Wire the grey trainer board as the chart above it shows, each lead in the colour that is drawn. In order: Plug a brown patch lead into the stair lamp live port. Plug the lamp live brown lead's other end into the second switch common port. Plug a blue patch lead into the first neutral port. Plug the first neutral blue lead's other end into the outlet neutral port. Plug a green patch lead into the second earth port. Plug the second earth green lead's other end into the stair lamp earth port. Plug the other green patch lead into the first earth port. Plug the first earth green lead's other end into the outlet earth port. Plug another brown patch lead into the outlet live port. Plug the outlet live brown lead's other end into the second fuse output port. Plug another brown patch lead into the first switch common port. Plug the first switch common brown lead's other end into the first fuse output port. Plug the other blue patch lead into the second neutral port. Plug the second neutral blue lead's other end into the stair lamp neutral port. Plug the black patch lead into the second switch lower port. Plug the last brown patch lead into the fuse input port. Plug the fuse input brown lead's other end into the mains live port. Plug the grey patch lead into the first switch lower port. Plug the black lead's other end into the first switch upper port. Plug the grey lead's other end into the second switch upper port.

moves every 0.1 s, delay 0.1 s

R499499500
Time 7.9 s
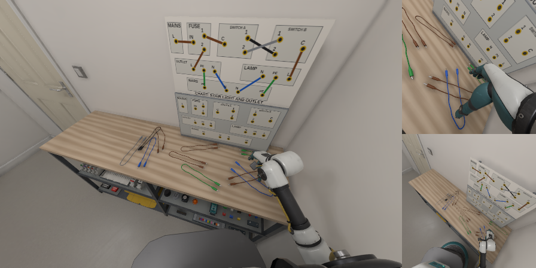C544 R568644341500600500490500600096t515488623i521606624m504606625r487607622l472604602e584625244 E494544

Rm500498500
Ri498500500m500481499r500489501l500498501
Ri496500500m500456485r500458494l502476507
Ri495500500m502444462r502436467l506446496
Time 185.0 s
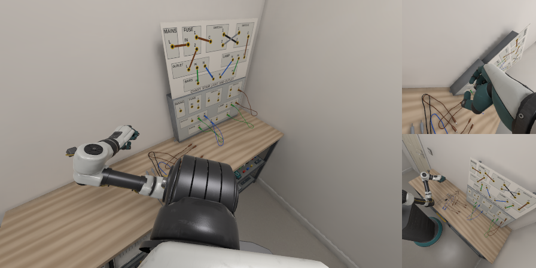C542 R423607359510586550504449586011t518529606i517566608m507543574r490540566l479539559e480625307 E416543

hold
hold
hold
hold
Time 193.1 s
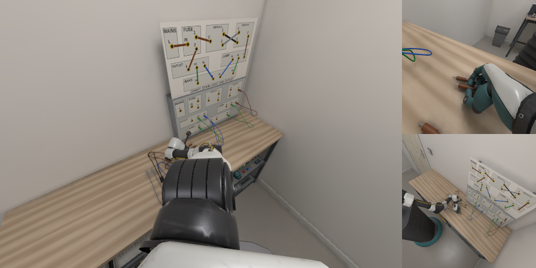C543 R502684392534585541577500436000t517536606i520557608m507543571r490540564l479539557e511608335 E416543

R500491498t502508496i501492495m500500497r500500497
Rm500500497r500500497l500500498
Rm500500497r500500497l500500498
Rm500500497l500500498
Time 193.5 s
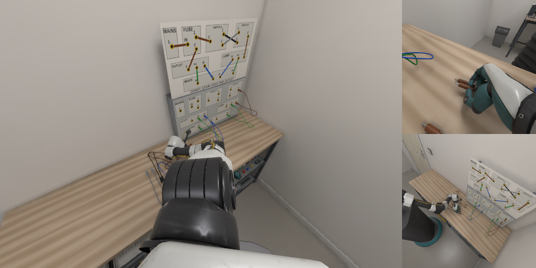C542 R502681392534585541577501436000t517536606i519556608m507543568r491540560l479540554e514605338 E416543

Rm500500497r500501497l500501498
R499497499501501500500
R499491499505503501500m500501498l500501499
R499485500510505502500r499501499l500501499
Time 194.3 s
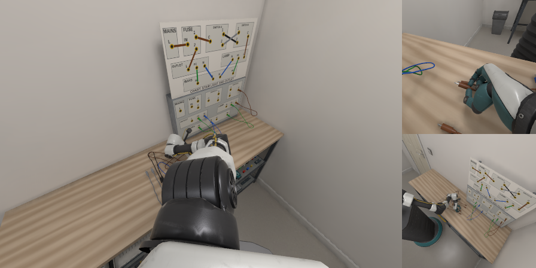C542 R501675394537575555568519429000t517536606i519556608m507544563r490541556l478541551e518599341 E416543

R495486508526515505500
R495487507526516506500
R495487506526516507500
R495487505525516507500
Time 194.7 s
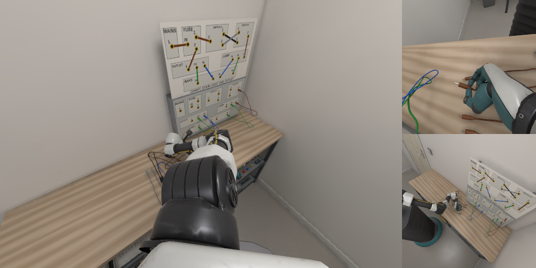C543 R500670398545556569551547428000t517536606i519556608m507545563r490543556l478542551e520596343 E416543

R495487504525516508500
R495488504525516508500
R495487504525516509500
R496487504525516509500
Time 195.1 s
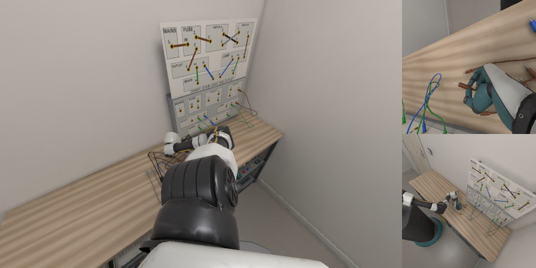C543 R499665401556538574530574439000t517536606i519556608m507545563r490543556l478542551e521593345 E416543

R496487503524516510500
R496486503524516510500
R497486503524516510500
R497485504525516510500
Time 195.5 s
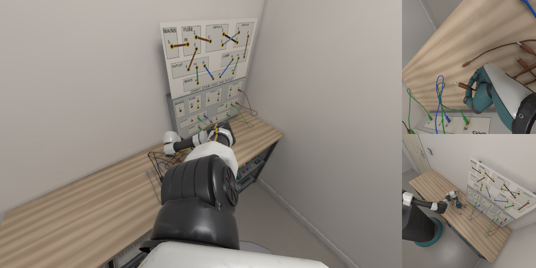C543 R498660402567523570509592462000t517536606i519556608m507545563r490543556l478542551e521589346 E416543

R498485504525515510500
R497484504525515510500
R497483504525514510500
R498483505525514510500
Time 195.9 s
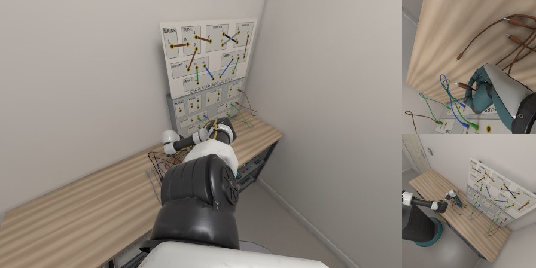C543 R497655404578511561491599493000t517536606i519556608m507545563r490543556l478542551e521585348 E416543

R499484505526514511500
R499485505526514512500
R499486505525513513500
R498487506525512513500
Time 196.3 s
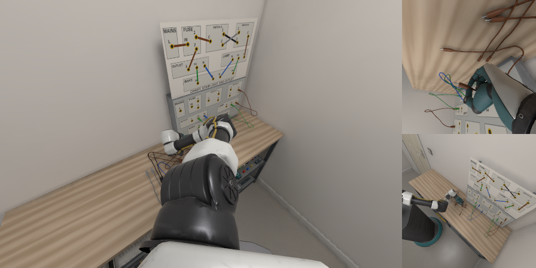C543 R497650405587505548479594528000t517536606i519556608m507545563r490543556l478542551e521582350 E416543

R498489506524511514500
R499491506524511515500
R499492507524511516500
R499493507524511517500
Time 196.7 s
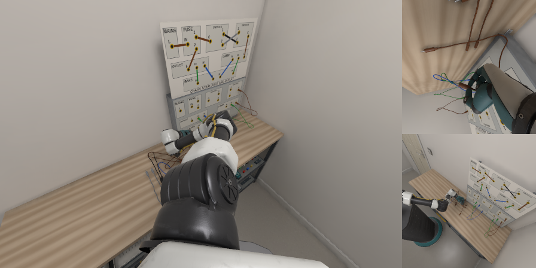C543 R497647408592509537469575559000t517536606i519556608m507545563r490543556l478542551e521580351 E416543

R499495507524510517500
R499495508524509518500
R500497508523509519500
R501497509522509519500
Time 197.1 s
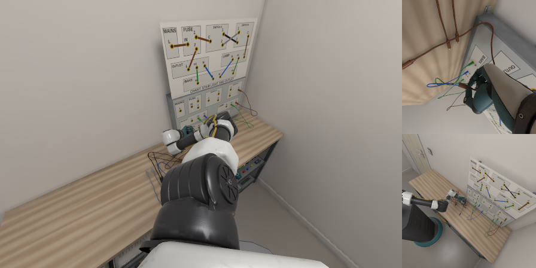C543 R497646411594520529465545582000t517536606i519556608m507545563r490543556l478542551e522580350 E416543

R501498509522509519500
R501498509522508520500
R501498508522508520500
R501498509522508521500
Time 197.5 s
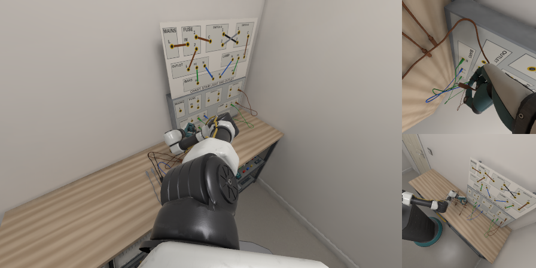C543 R497647415589536527468511594000t517536606i519556608m507545563r490543556l478542551e523581349 E416543

R500499508521508521500
R500498508521507521500
R500498508520507521500
R501498508520508522500
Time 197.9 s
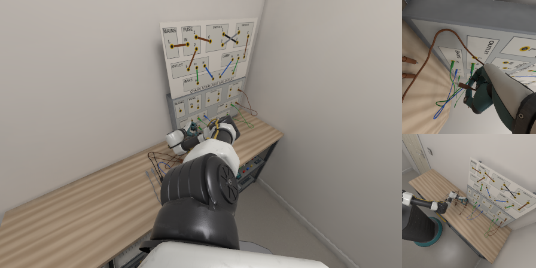C543 R497648418580552530479477595000t517536606i519556608m507545563r490543556l478542551e524584348 E416543

R502498508520508522500
R502498507520507523500
R502498507520507522500
R502498506520507522500
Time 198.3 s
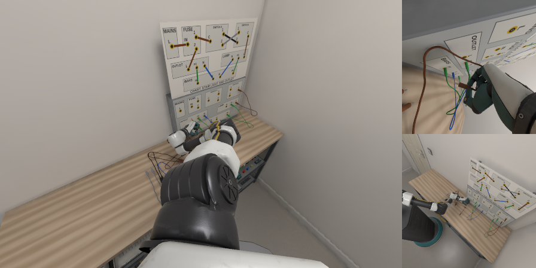C543 R497648422566565538499450587000t517536606i519556608m507545563r490543556l478542551e525586347 E416543

R502497506520507522500
R501496506520506523500
R502496506520506523500
R501496506520506522500
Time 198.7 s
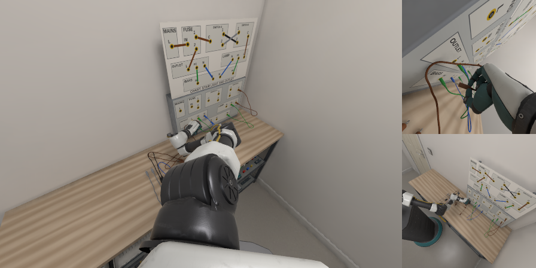C543 R497648426550571550524433570000t517536606i519556608m507545563r490543556l478542551e526589345 E416543

R501496507520506522500
R500496508520505521500
R498495510518504519500
R495495512515503515500
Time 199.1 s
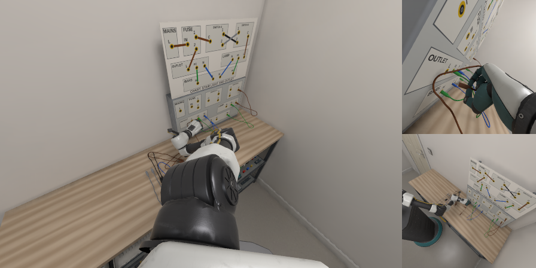C543 R497648430534568565548428549000t517536606i519556608m507545563r490543556l478542551e525594343 E416543

R492496513511501510500
R491498512507500506500
R493498508
hold
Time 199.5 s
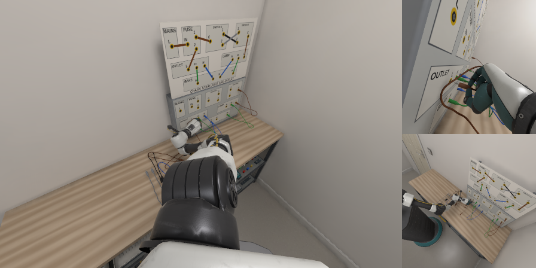C543 R494647435527562573559429539000t517536606i519556608m507545563r490543556l478542551e520600340 E416543

R499498499500500500500
hold
hold
hold
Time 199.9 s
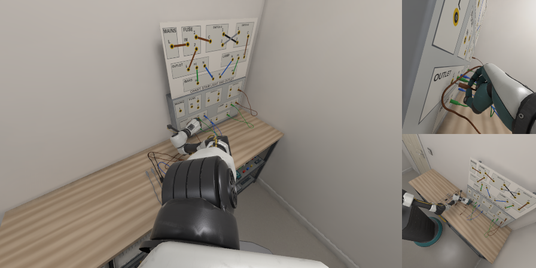C543 R494647435527562573559429539000t517536606i519556608m507545563r490543556l478542551e519601340 E416543

R499497499
R499496499
hold
hold
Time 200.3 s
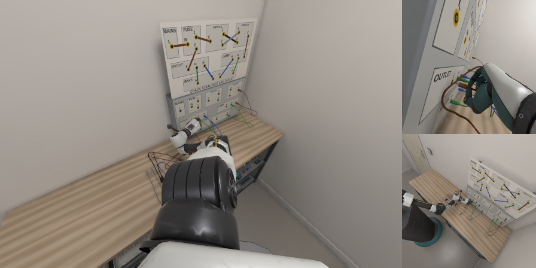C543 R494647436527562573559429539000t517536606i519556608m507545563r490543556l478542551e519600340 E416543

hold
hold
R498498499
hold
R498498500499500500500
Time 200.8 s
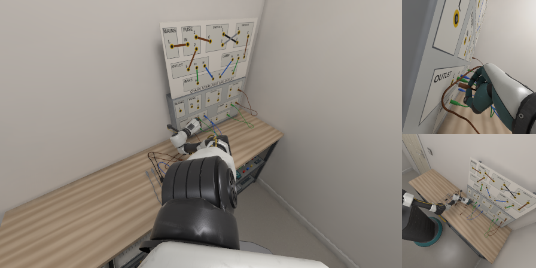C543 R494647436527562573559429539000t517536606i519556608m507545563r490543556l478542551e519600340 E416543

R498498501
R497497503
R496498503
R496497503
